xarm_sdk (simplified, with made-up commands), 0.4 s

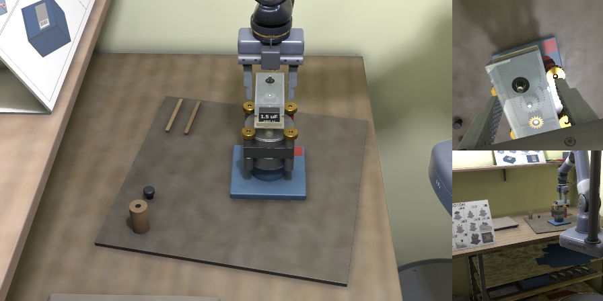R 431 -225 180, 0 0 -100, -93 37 0, 64. Camera 823 742 942, -23 -72 -65, -95 32 -2
arm.set_servo_cartesian([431.2, -224.6, 180.2, 179.8, 0.0, -111.8])
arm.set_gripper_position(496)

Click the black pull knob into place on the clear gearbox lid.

arm.set_servo_cartesian([432.2, -224.9, 192.6, 179.7, -0.1, -111.8])
